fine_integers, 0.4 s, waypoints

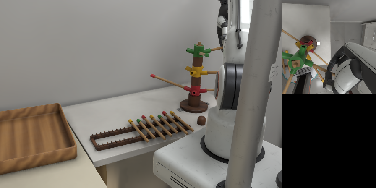R 412 -427 279, -58 58 -58, 27 -53 -80, 0, tips 25 54 155, 27 78 157, 9 64 89, -15 61 79, -31 60 72. Base. Camera -327 658 617, 70 -59 -40, -64 -77 2
41202,-42747,27913,-21422,-6572,5438,0,2468,5384,15523,2671,7759,15741,937,6429,8891,-1462,6084,7939,-3126,5953,7209,0,0,0

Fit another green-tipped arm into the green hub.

41591,-42311,27751,-21426,-6565,5432,0,2633,6356,15087,2813,6850,15236,934,6432,8880,-1411,6141,7970,-3057,5953,7212,-9,-1,1
